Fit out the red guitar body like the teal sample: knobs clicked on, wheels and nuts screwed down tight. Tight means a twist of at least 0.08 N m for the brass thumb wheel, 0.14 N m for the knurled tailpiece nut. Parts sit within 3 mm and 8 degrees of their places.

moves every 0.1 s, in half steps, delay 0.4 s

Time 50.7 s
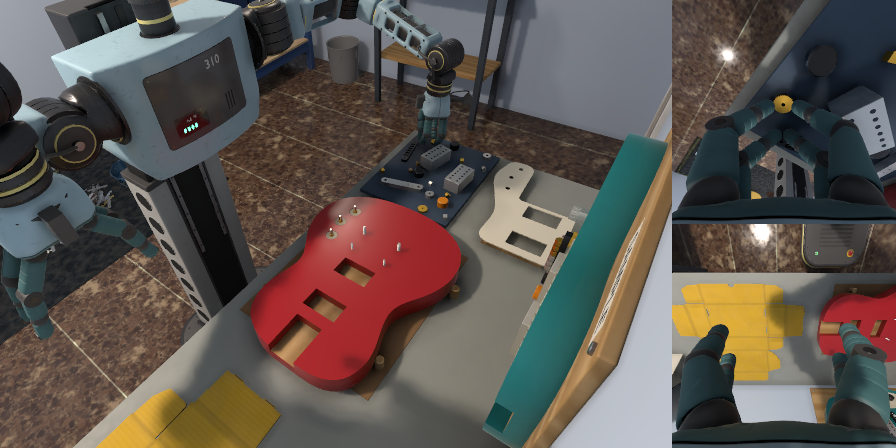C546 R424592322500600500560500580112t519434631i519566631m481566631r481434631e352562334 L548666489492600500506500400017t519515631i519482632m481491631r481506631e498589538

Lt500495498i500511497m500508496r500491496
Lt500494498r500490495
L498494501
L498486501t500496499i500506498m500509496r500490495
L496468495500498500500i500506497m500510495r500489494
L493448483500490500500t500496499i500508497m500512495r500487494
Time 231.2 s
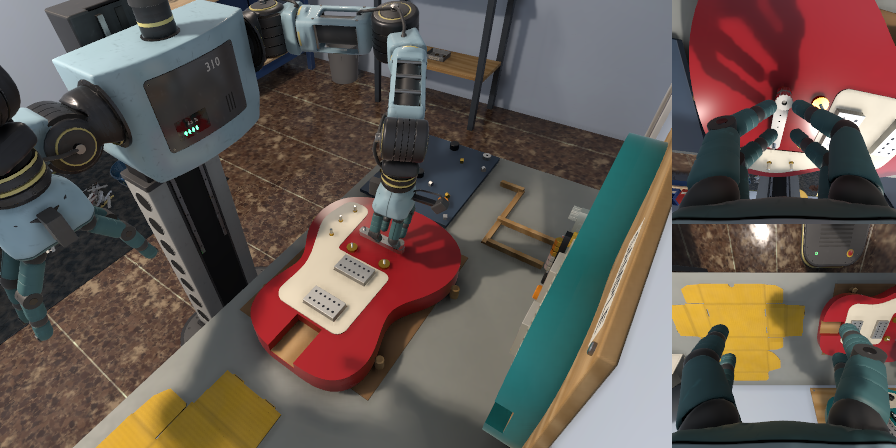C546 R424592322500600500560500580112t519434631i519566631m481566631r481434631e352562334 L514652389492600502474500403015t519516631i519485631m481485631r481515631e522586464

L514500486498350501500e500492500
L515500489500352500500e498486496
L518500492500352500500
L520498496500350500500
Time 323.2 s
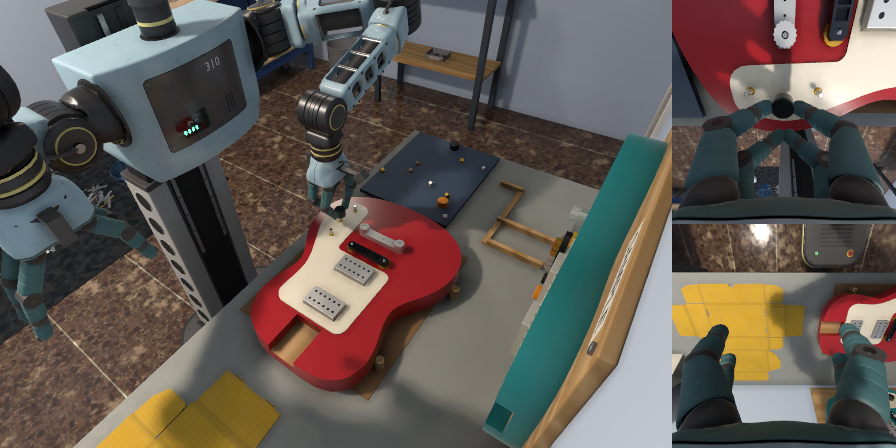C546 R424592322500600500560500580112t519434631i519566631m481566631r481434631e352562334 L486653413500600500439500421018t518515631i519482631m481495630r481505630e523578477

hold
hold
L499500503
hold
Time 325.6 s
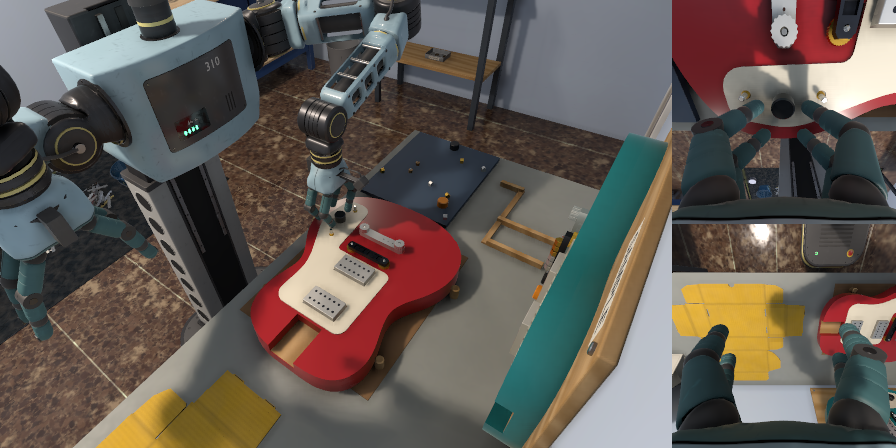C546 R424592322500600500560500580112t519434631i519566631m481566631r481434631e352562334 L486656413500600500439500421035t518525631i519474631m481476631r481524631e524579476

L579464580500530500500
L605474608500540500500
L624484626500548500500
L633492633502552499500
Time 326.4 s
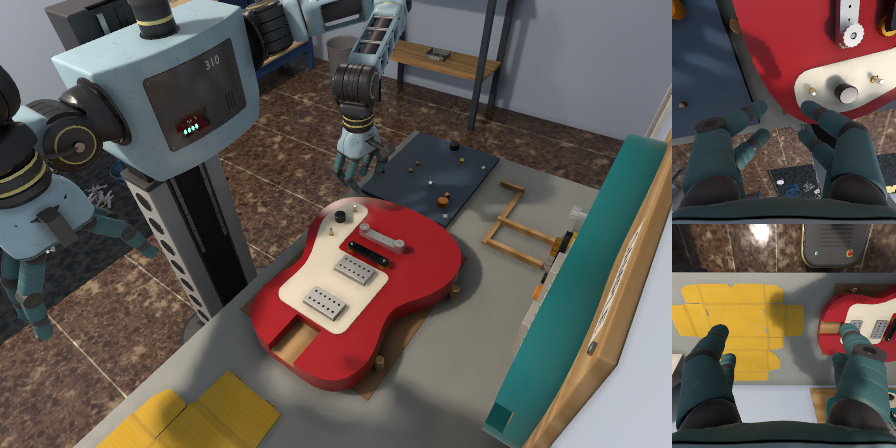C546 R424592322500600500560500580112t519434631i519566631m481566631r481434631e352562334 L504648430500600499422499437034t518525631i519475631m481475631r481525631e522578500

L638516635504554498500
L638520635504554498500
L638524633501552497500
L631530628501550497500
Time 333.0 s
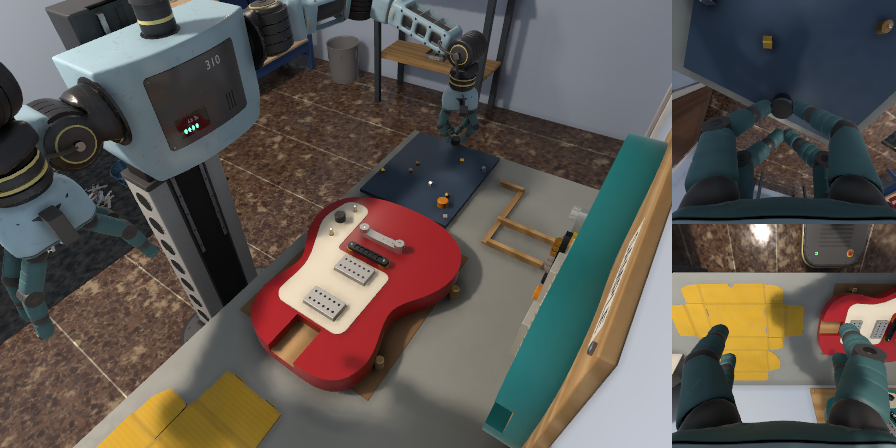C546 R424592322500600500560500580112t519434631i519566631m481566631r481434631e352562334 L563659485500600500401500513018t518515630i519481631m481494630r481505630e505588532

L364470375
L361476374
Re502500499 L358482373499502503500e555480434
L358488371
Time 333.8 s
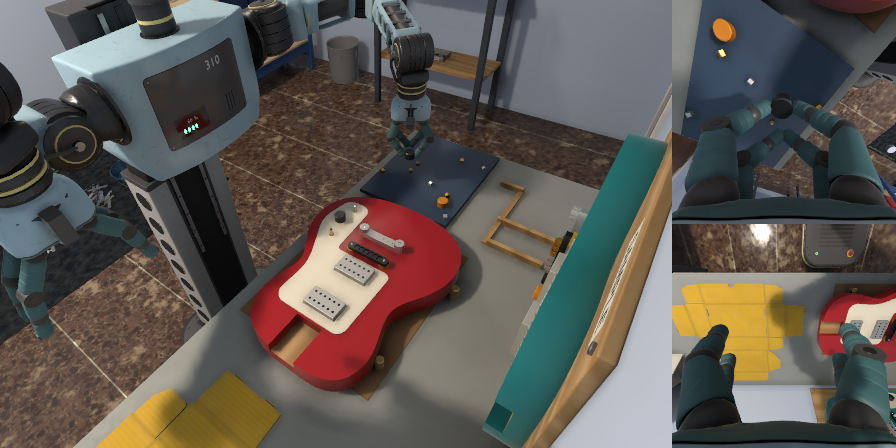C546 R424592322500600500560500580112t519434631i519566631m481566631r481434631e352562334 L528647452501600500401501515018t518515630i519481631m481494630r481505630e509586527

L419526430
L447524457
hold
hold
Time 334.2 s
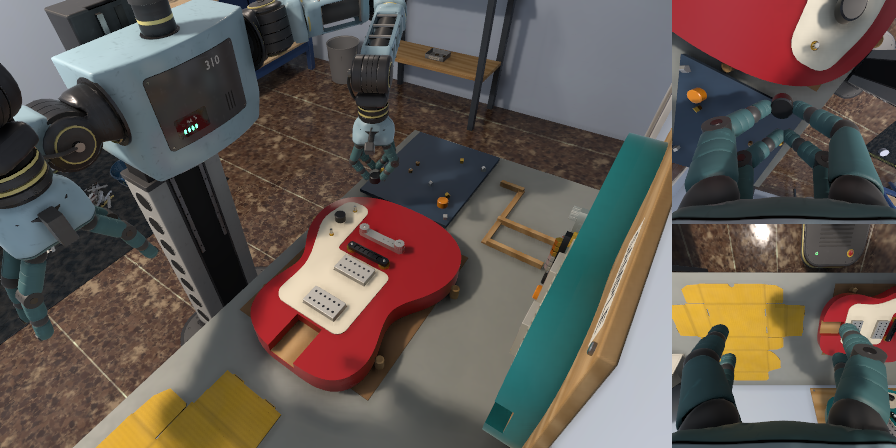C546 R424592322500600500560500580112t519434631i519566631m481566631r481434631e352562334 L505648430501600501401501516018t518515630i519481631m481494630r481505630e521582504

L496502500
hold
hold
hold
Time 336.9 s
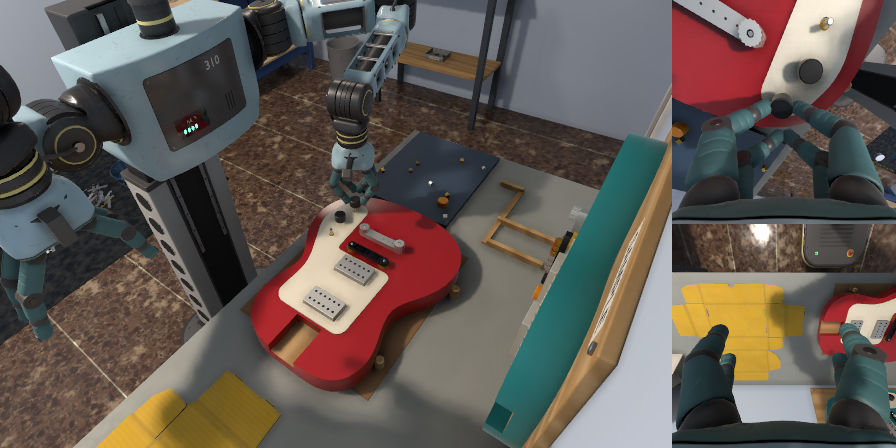C546 R424592322500600500560500580112t519434631i519566631m481566631r481434631e352562334 L498653422500600500401500516018t518515630i519481631m481494630r481505630e524583493

L499508503
L499506503
hold
hold
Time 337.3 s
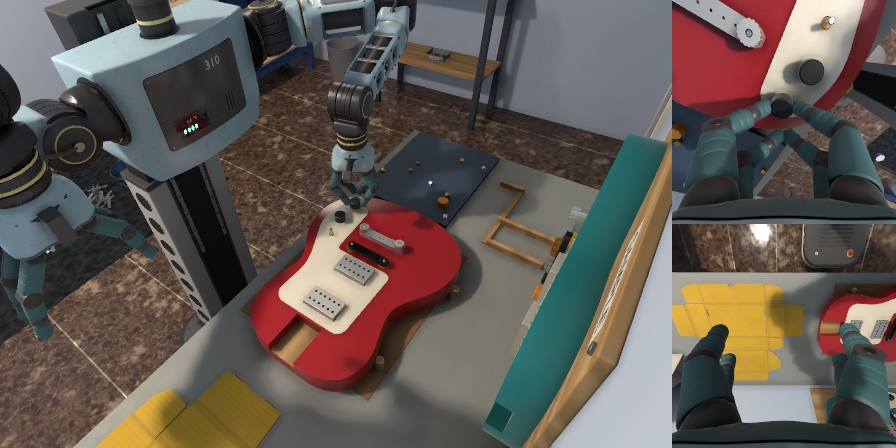C546 R424592322500600500560500580112t519434631i519566631m481566631r481434631e352562334 L498654422500600500401500516018t518515630i519481631m481494630r481505630e524583492

hold
L499506503t500489496i500520492
L501512502
hold
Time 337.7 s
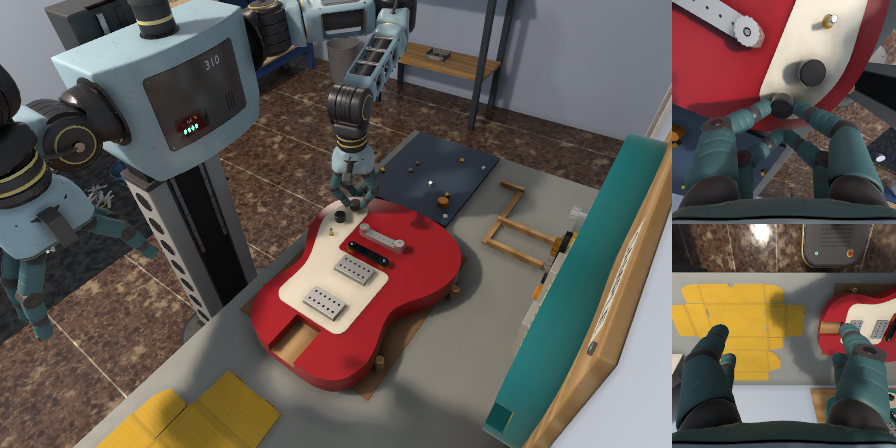C546 R424592322500600500560500580112t519434631i519566631m481566631r481434631e352562334 L498655422500600500401500516018t518515630i519481631m481494630r481505630e524584492

hold
L499502503
L499502503
hold
hold
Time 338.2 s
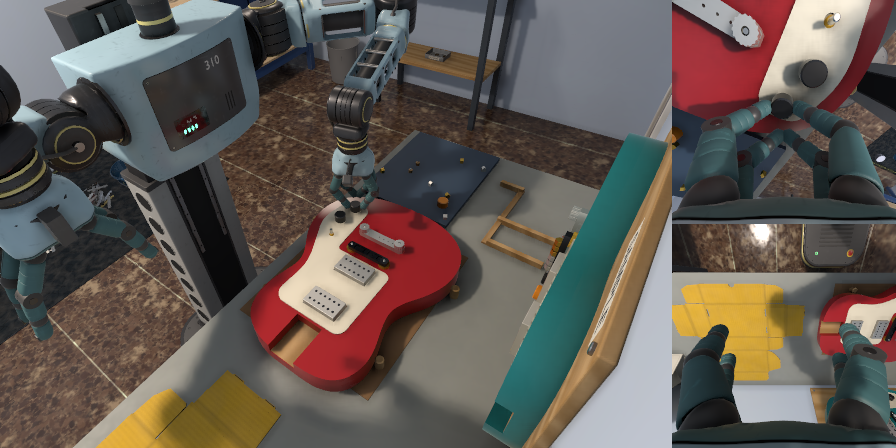C546 R424592322500600500560500580112t519434631i519566631m481566631r481434631e352562334 L498656422500600500401500516018t518515630i519481630m481494630r481505630e524585492

Lt500494498i500510497m500509496r500491496
Lt500499500i500499500m500501500r500501500
Lt500502500i500498500m500498500r500502500
Lt500504500i500496500m500496500r500504500
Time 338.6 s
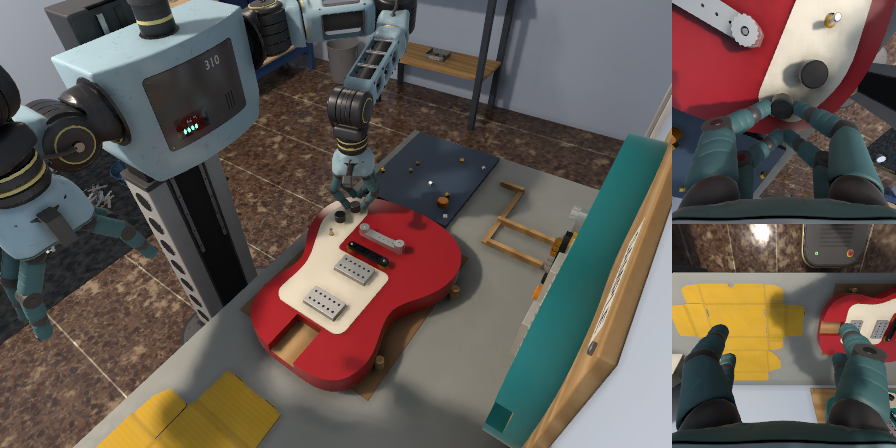C546 R424592322500600500560500580112t519434631i519566631m481566631r481434631e352562334 L498656422500600500401500516018t518515630i519481630m481494630r481505630e524585492

Lt500511500i500490500m500484500r500515500
Lt500511500i500490500m500484500r500517500
Lt500505500i500496500m500487500
Li500503500
L499494503r500503500
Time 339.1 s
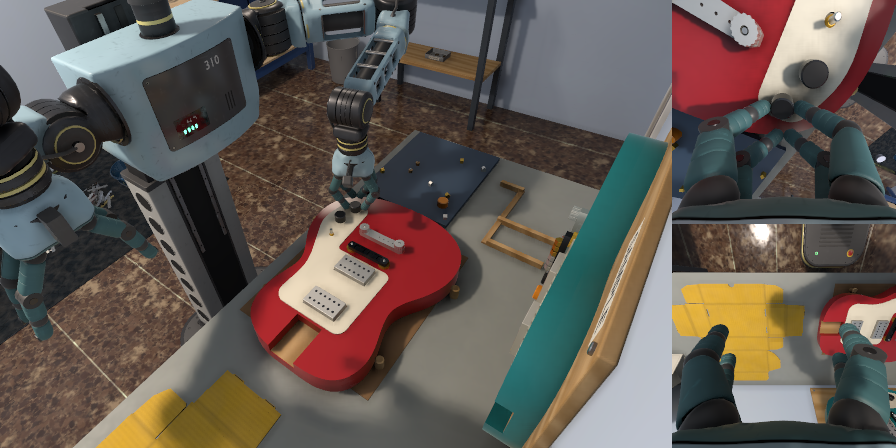C546 R424592322500600500560500580112t519434631i519566631m481566631r481434631e352562334 L498657422500600500401500516025t518518631i519477631m481491631r481509631e524585492

L499486503
L505474502m500499500
L515460505500496500500
L541456511500488500500
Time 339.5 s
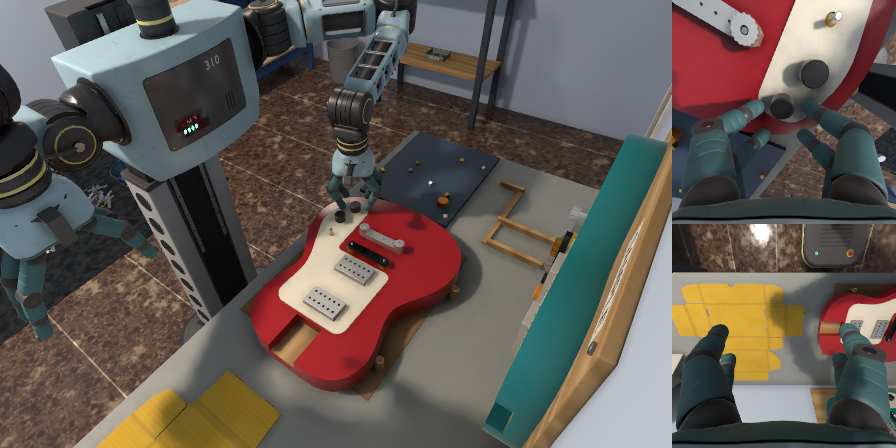C546 R424592322500600500560500580112t519434631i519566631m481566631r481434631e352562334 L498656422500600500401500516036t518526631i519473631m481476631r481524631e524585492

L578460520500476500500
L611476528500464500500
L637490534500456500500
L649506536500452500500e489500541
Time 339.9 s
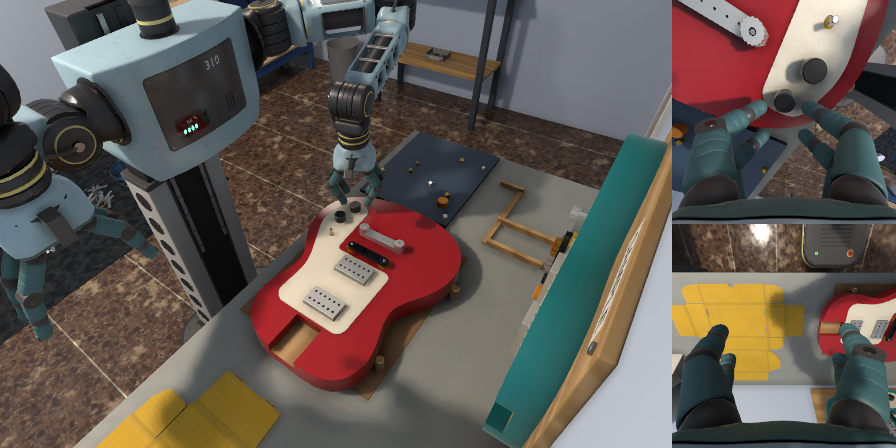C546 R424592322500600500560500580112t519434631i519566631m481566631r481434631e352562334 L500652422500600500401500515035t518526631i519475631m481475631r481524631e524584493

L653520536500452500500
L644534533499454498500
L628544531501458497500
L600550526501468497500
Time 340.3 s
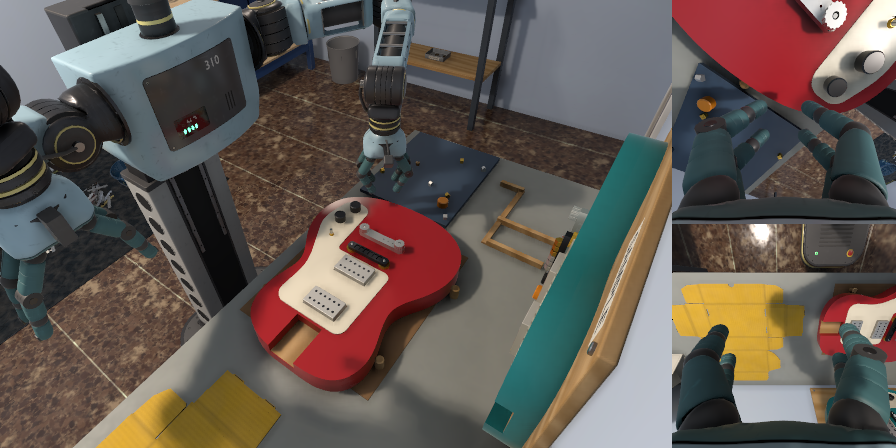C546 R424592322500600500560500580112t519434631i519566631m481566631r481434631e352562334 L520649427499600500400499493035t518526631i519475631m481475631r481524631e522583503

L566552518501478497500
L537542511
hold
hold
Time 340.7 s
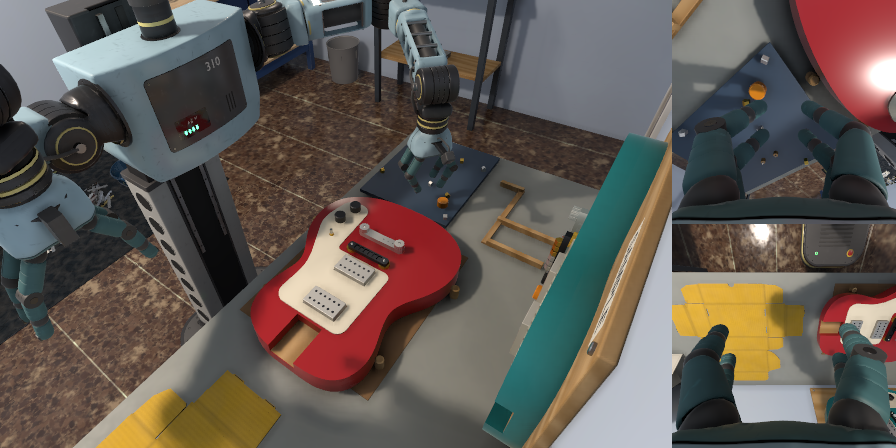C546 R424592322500600500560500580112t519434631i519566631m481566631r481434631e352562334 L539654431499600500404499472035t518526631i519475631m481475631r481524631e521584504

hold
hold
L498500501
hold
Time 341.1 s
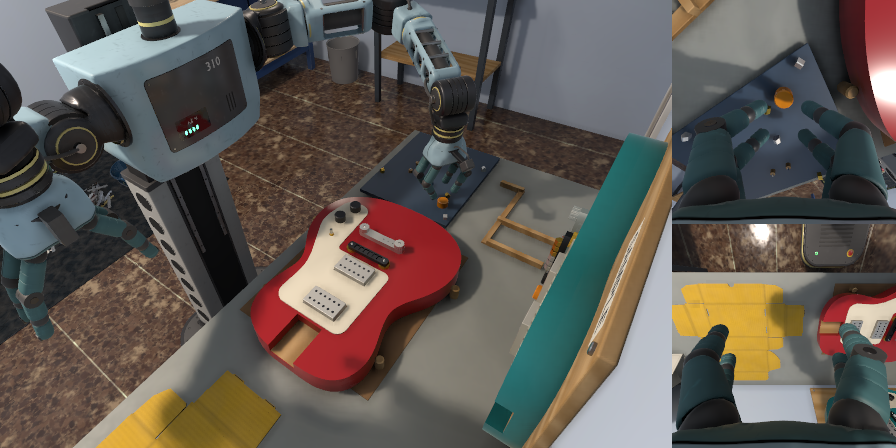C546 R424592322500600500560500580112t519434631i519566631m481566631r481434631e352562334 L546660433499600500406500465035t518526631i519475631m481475631r481524631e522586503

hold
L497500499
hold
hold
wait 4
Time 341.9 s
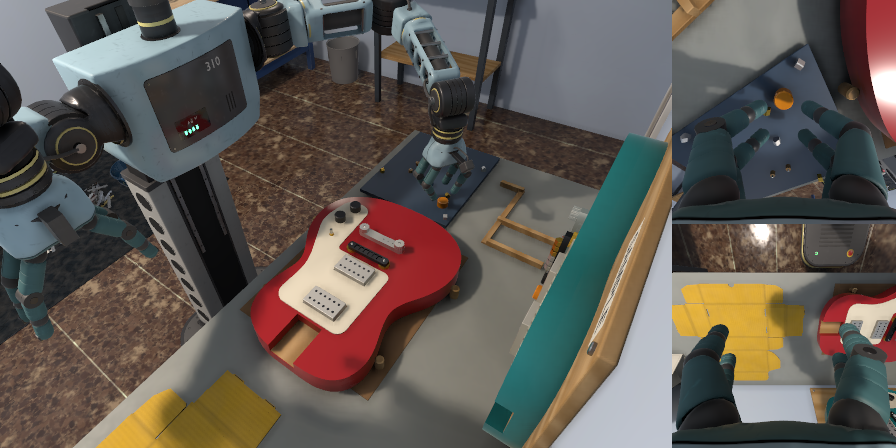C546 R424592322500600500560500580112t519434631i519566631m481566631r481434631e352562334 L546660432500600500406500465035t518526631i519475631m481475631r481524631e522587503

L499510503
L500522504
L500532504
L500532504
L499524503
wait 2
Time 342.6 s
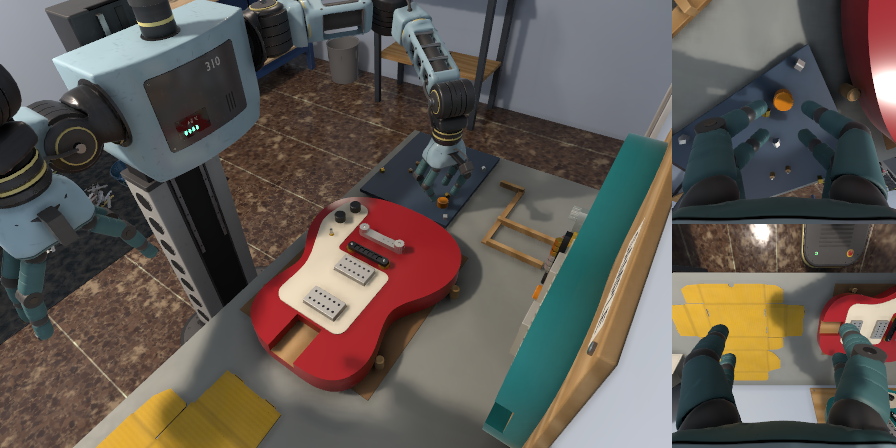C546 R424592322500600500560500580112t519434631i519566631m481566631r481434631e352562334 L546662432500600500406500465035t518526631i519475631m481475631r481524631e522587502

hold
hold
Lt500496500i500504500m500504500r500496500
hold
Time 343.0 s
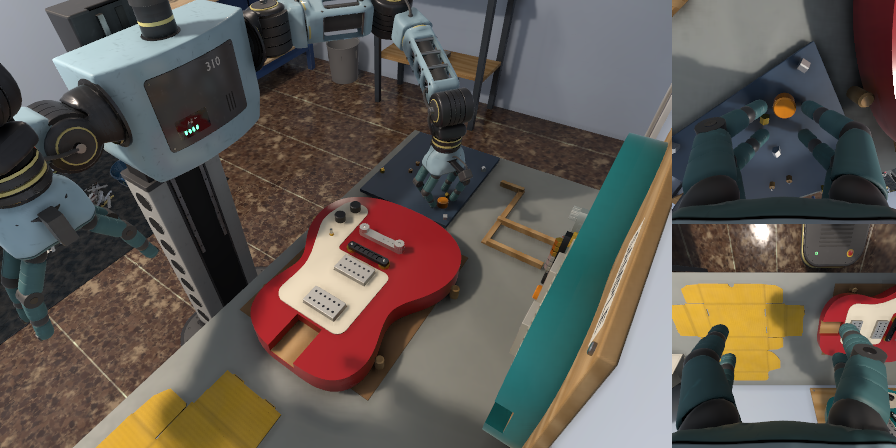C546 R424592322500600500560500580112t519434631i519566631m481566631r481434631e352562334 L546666433500600500406500465035t518526631i519475631m481475631r481524631e522589502

Lt500496500i500504500m500504500r500496500
Lt500496500i500504500m500504500r500496500
Lt500496500i500504500m500504500r500496500
Lt500496500i500504500m500504500r500496500
Lt500496500i500504500m500504500r500496500
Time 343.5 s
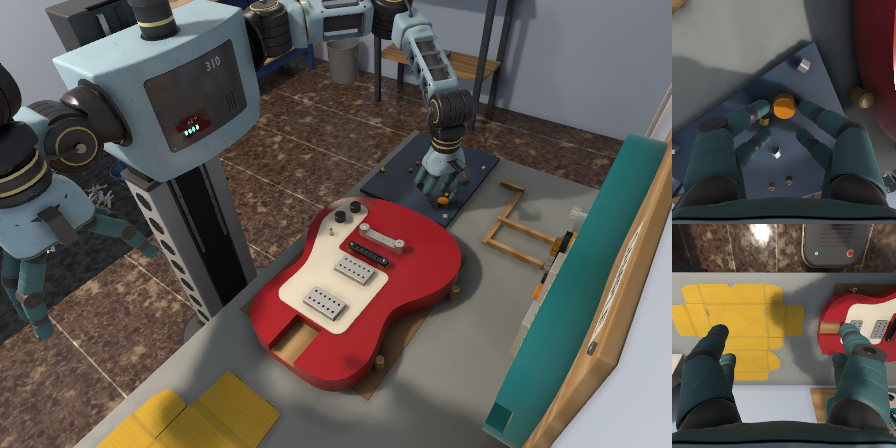C546 R424592322500600500560500580112t519434631i519566631m481566631r481434631e352562334 L546666433500600500406500465028t518522631i519478631m481478631r481522631e522589502

Lt500501500i500499500m500504500r500496500
Lm500504500r500496500
L499500503m500504500r500496500
Lm500504500r500496500
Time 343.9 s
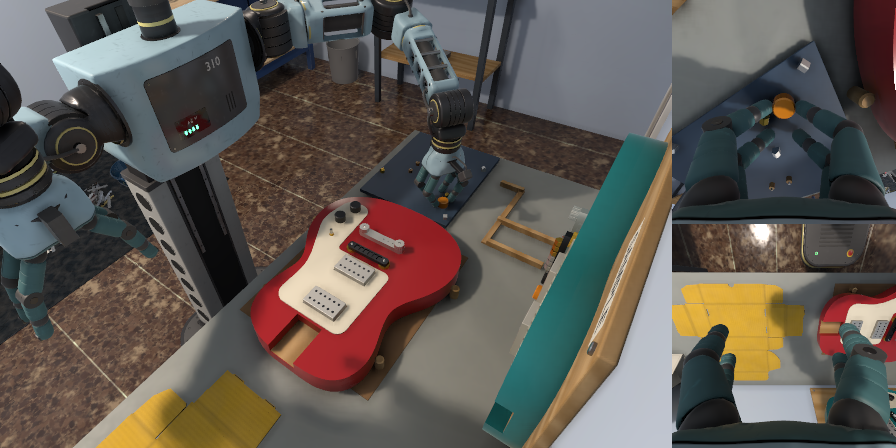C546 R424592322500600500560500580112t519434631i519566631m481566631r481434631e352562334 L546666433500600500406500465021t518518631i519481631m481483631r481517631e522589502

Lm500504500r500496500
Lm500504500r500496500
Lm500504500r500496500
Lm500504500r500496500
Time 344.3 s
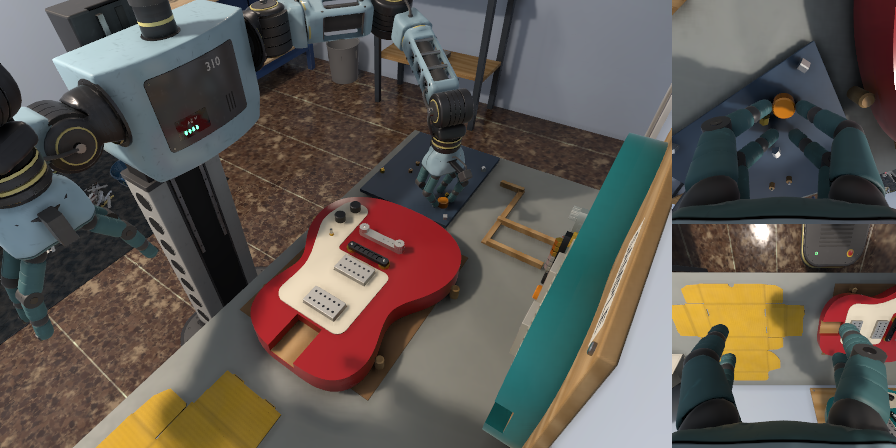C546 R424592322500600500560500580112t519434631i519566631m481566631r481434631e352562334 L546666433500600500406500465024t518519631i519480631m481488631r481512631e522589502

Lm500504500r500496500
Lt500498499i500503499m500502499r500498499
Lt500493498i500511497m500509496r500491496
Lt500496500i500504500m500503500r500497500
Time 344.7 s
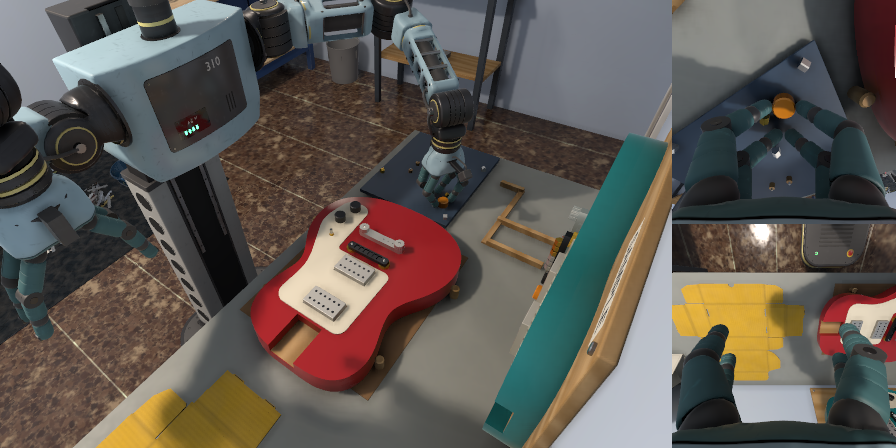C546 R424592322500600500560500580112t519434631i519566631m481566631r481434631e352562334 L546666433500600500406500465024t518520631i519480631m481492631r481507631e522589502

Lt500498499i500503499m500504498r500496498
Lt500494498i500511497m500511495r500489495
Lt500489496i500518493m500518490r500482490
L498494501i500518492m500518490r500482490
L498484501t500488496i500518492m500519490r500481490
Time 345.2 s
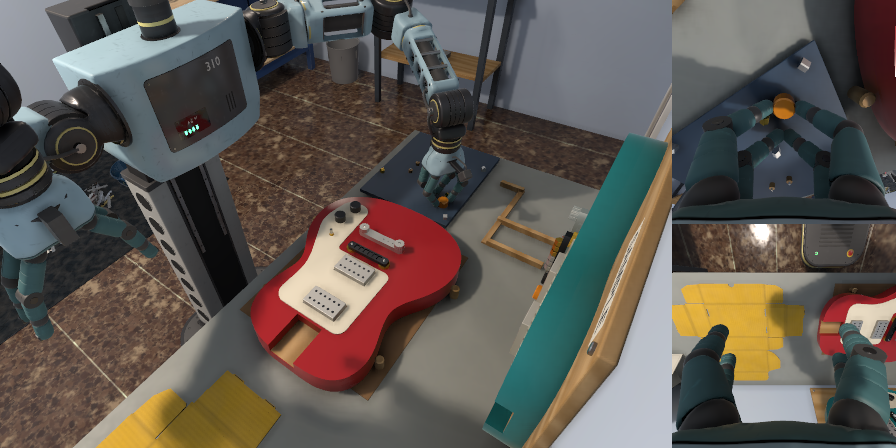C546 R424592322500600500560500580112t519434631i519566631m481566631r481434631e352562334 L546666433500600500406500465020t518518631i519482631m481493631r481506631e522589502

L496466500499498498500
L488446496499492498500
L459430485500474500500
L416426465498446501500e501472493
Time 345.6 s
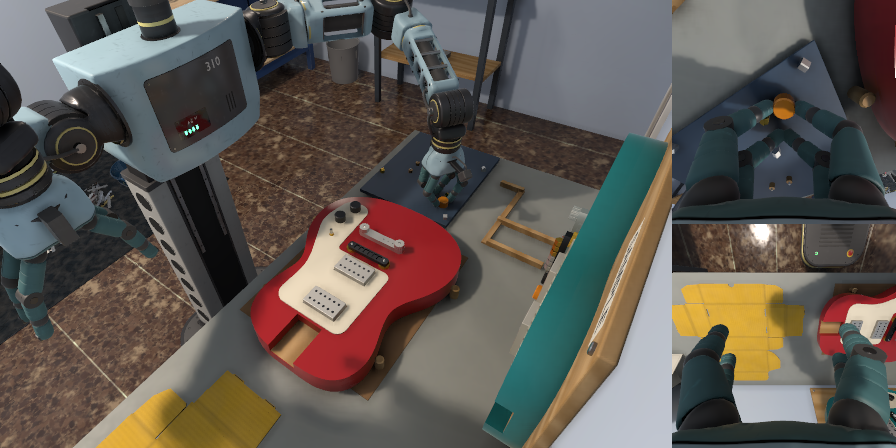C546 R424592322500600500560500580112t519434631i519566631m481566631r481434631e352562334 L546666433500600500406500465018t518517630i519483631m481494630r481505630e522589502

L375432444500418500500e506470474
L346442427500398500500e512472450
L332456418501388502500e515478420
L325466412499382503500e514480403
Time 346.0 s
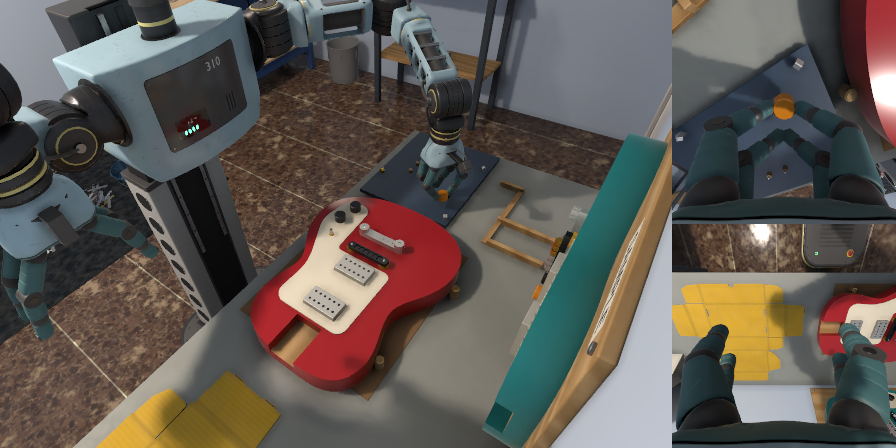C546 R424592322500600500560500580112t519434631i519566631m481566631r481434631e352562334 L544659432500600500408500461018t518517630i519483630m481494631r481505631e522586503

L324478411499380503500e509480381
L324486411499378503500
L334496413499382503500
L348506420499390503500
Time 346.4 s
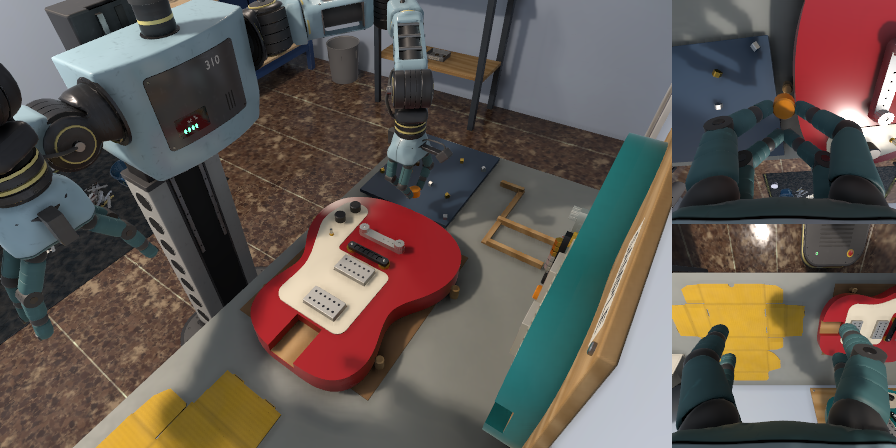C546 R424592322500600500560500580112t519434631i519566631m481566631r481434631e352562334 L523649422501600500437500422018t518517630i519483630m481494631r481505631e523582497

L375516435499410503500
L409524453499434503500
L443526472498460501500
L471518488498480501500
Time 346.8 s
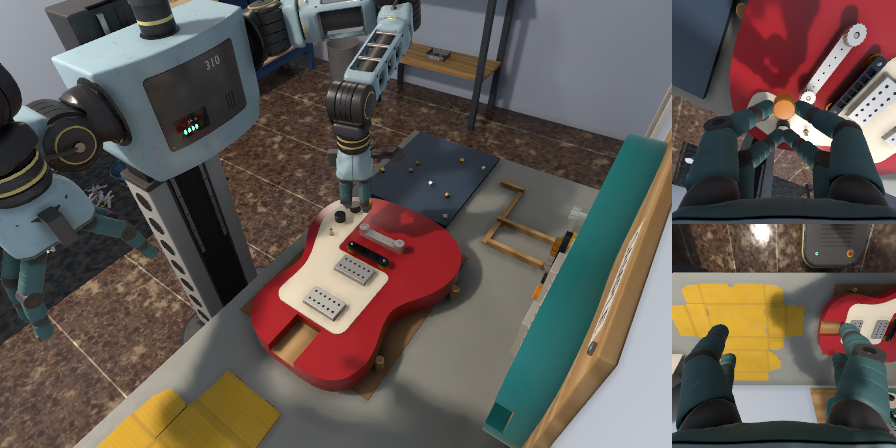C546 R424592322500600500560500580112t519434631i519566631m481566631r481434631e352562334 L493647406501600500505500400018t518517630i519483630m481494631r481505631e523579472

L490508496498492501500
hold
hold
hold
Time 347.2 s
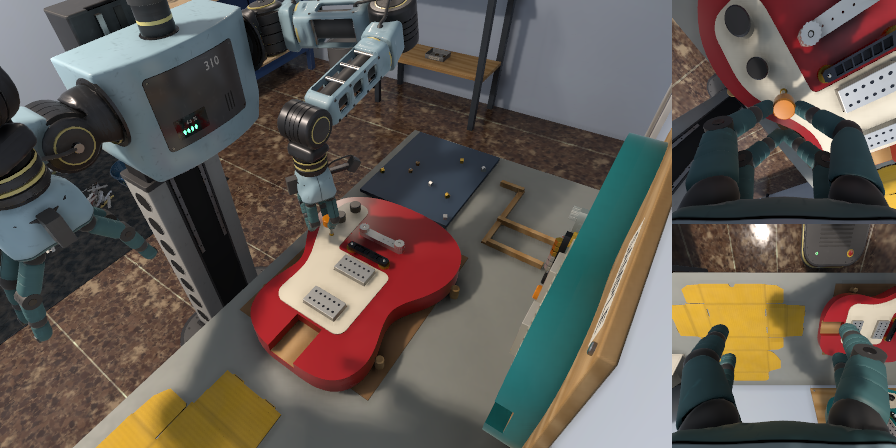C546 R424592322500600500560500580112t519434631i519566631m481566631r481434631e352562334 L479650398500600500539500408018t518517630i519483630m481494631r481505631e520580461

hold
hold
hold
hold
hold
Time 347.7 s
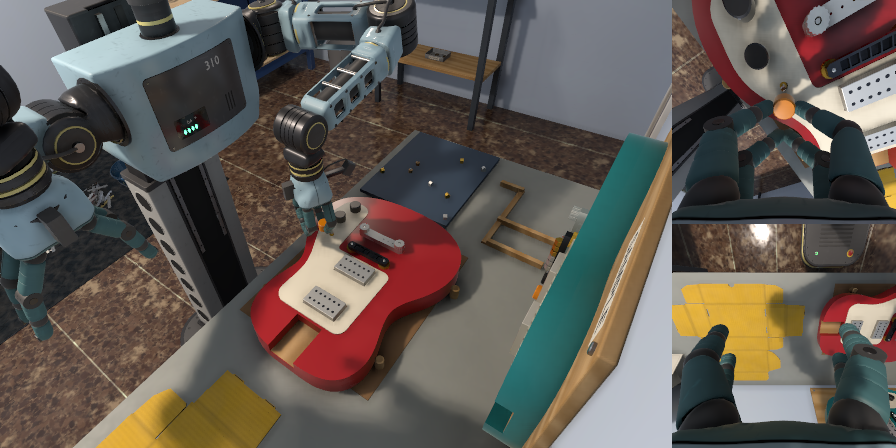C546 R424592322500600500560500580112t519434631i519566631m481566631r481434631e352562334 L478651397500600500542500409018t518517630i519483630m481494631r481505631e520581460

L500498504
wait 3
L508504508
L514508512
L516510513
L516510513
L510508509
L505506507
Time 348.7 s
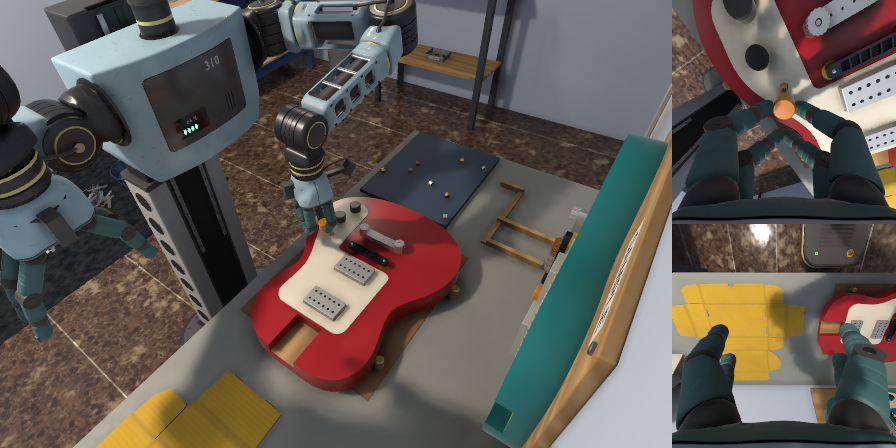C546 R424592322500600500560500580112t519434631i519566631m481566631r481434631e352562334 L479651398500600500542500409018t518517630i519483630m481494631r481505631e520581461

L502504504
L501504502
L501506502
L499508503
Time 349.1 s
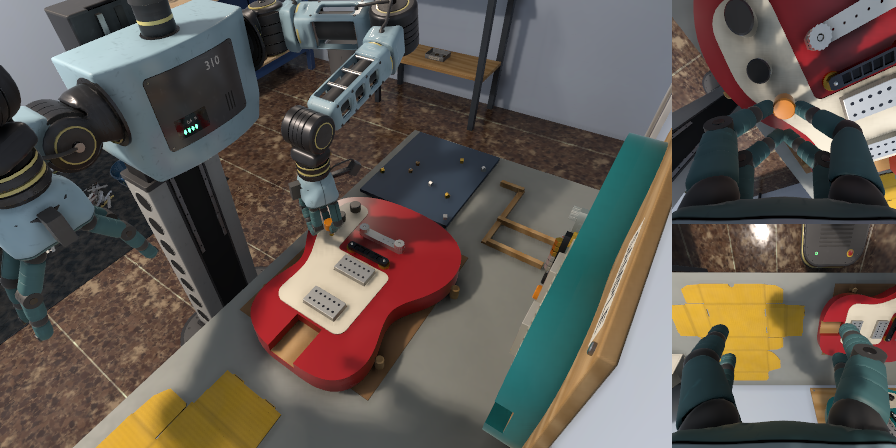C546 R424592322500600500560500580112t519434631i519566631m481566631r481434631e352562334 L481653399500600500542500409018t518517630i519483630m481494631r481505631e521582463

L499508503
L499508503
hold
hold
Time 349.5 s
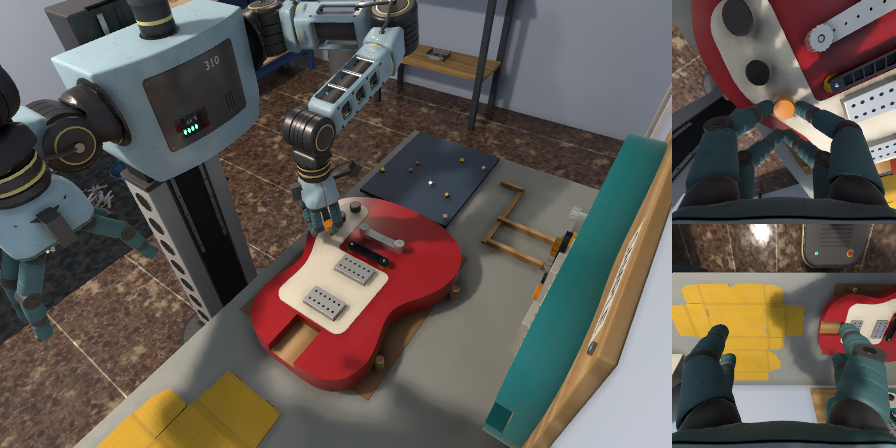C546 R424592322500600500560500580112t519434631i519566631m481566631r481434631e352562334 L481653399500600500542500409018t518517630i519483630m481494631r481505631e521582463

hold
hold
L499506503
L499512503
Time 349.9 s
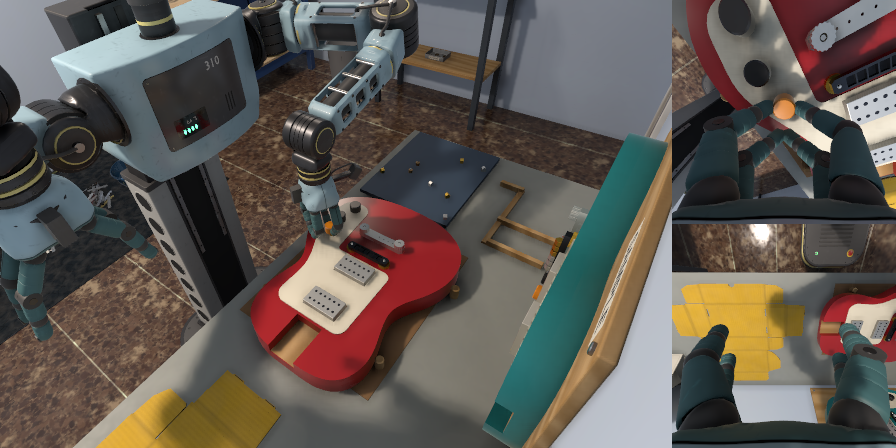C546 R424592322500600500560500580112t519434631i519566631m481566631r481434631e352562334 L481655399500600500542500409018t518517630i519483630m481494631r481505631e521583462

hold
hold
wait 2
Lt500494498i500509497m500510495r500490495
Lt500499500i500499500m500501500r500501500
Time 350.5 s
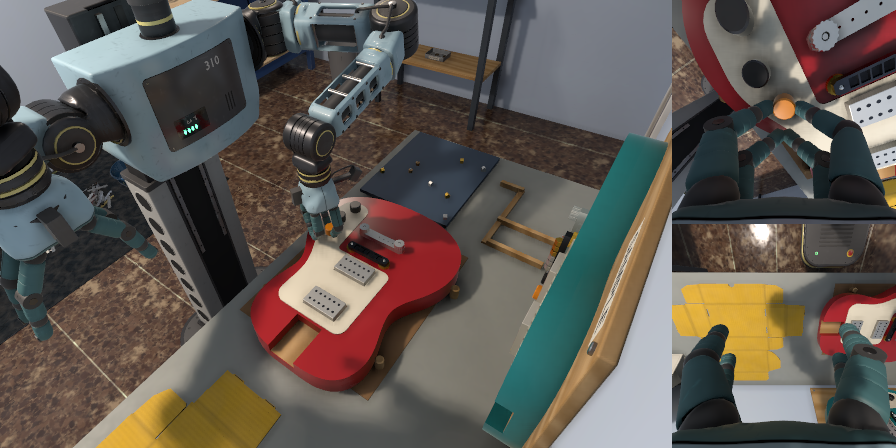C546 R424592322500600500560500580112t519434631i519566631m481566631r481434631e352562334 L481656399500600500542500409018t518517630i519483630m481494631r481505631e521584462

Lt500502500i500498500m500498500r500502500
Lt500504500i500496500m500496500r500504500
Lt500508500i500493500m500487500r500512500
Lt500508500m500486500r500514500
Lt500502500i500499500
Lt500498501m500494500
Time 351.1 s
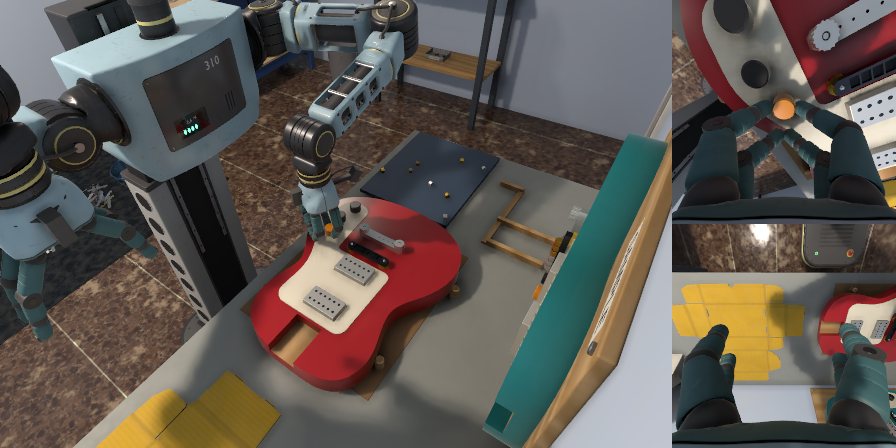C546 R424592322500600500560500580112t519434631i519566631m481566631r481434631e352562334 L481656399500600500542500409021t518518631i519481631m481493631r481507631e521584462

L501496502m500497500r500503500
L501486502
L504474509
L510460520500498500500
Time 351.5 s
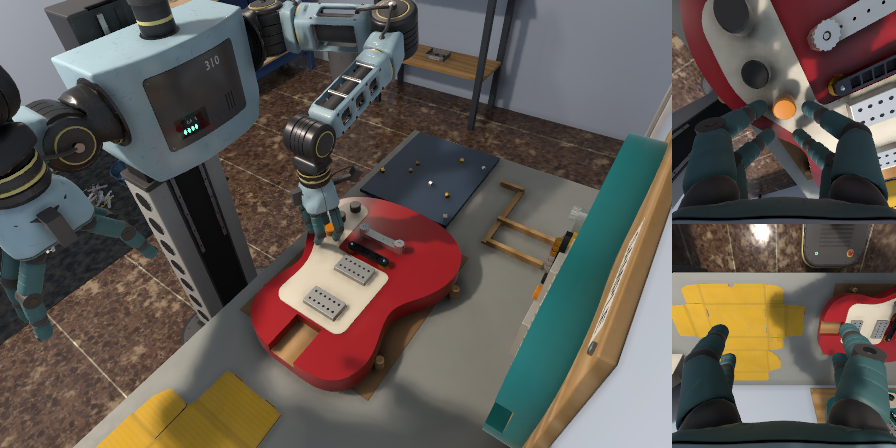C546 R424592322500600500560500580112t519434631i519566631m481566631r481434631e352562334 L481656399500600500542500409034t518526631i519475631m481480631r481519631e521584462

L525456546500496500500
L546460579500492500500
L564474612500490500500
L576486635501488502500e510492669
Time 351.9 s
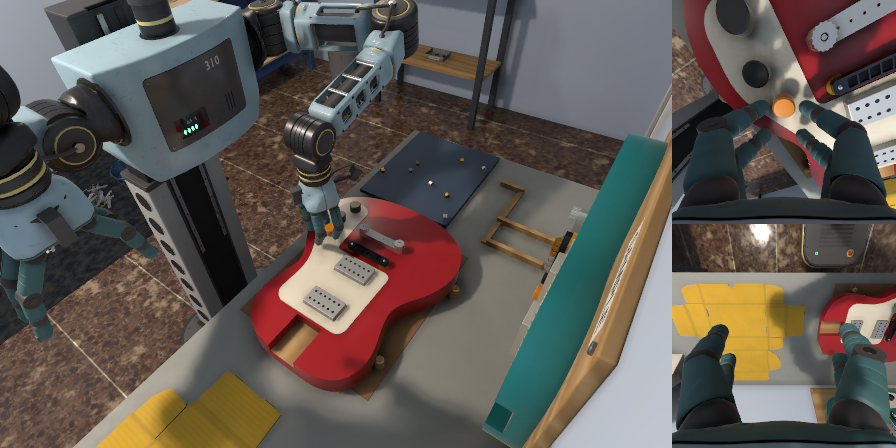C546 R424592322500600500560500580112t519434631i519566631m481566631r481434631e352562334 L481654400500600500542500409030t518523631i519477631m481478631r481522631e521582464

L581500648501488502500e492500685
L579510653501486502500
L576518657501486502500
L573528656503486501500
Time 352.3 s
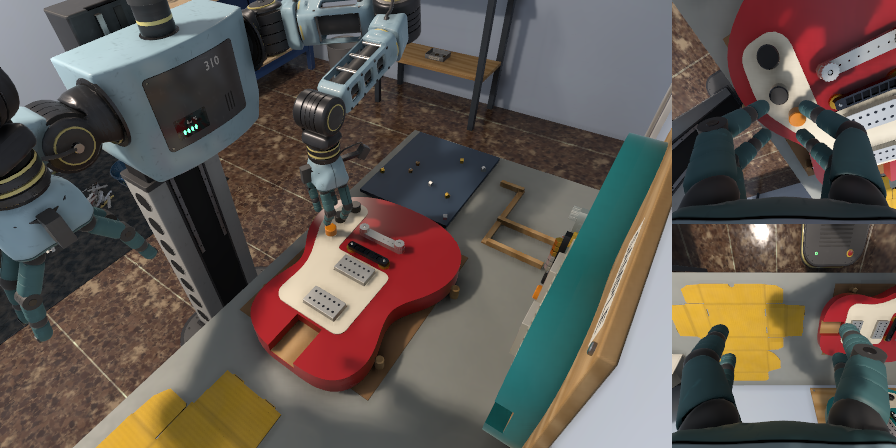C546 R424592322500600500560500580112t519434631i519566631m481566631r481434631e352562334 L489648411500600499546499411030t518523631i519477631m481478631r481522631e524580482

L566538648503488501500
L558546634503490501500
L544550605502492499500
L529550575502494499500
